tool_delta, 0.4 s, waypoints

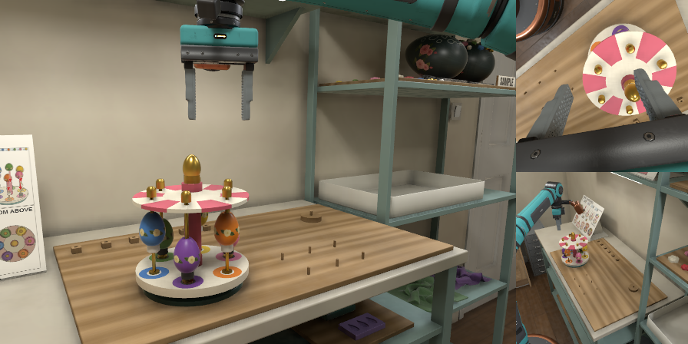R -59 0 587, 0 100 0, -98 0 -18, 70. Base. Camera 318, 0 16 99, 100 -1 0

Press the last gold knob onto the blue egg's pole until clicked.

done
